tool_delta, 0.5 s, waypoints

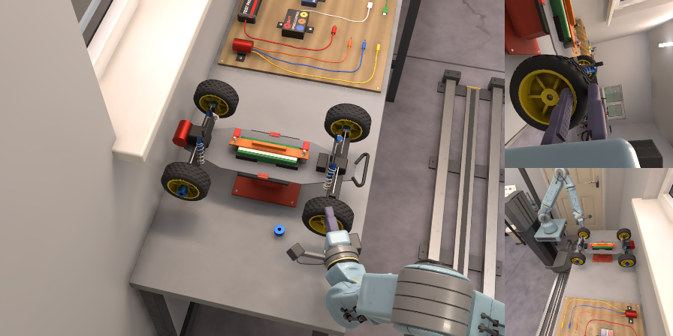R 139 1119 630, -16 3 99, 1 -100 3, 21. Base. Camera 1301, -1 83 55, 100 2 0

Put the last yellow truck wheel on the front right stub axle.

R498500503501500501490 B500500500
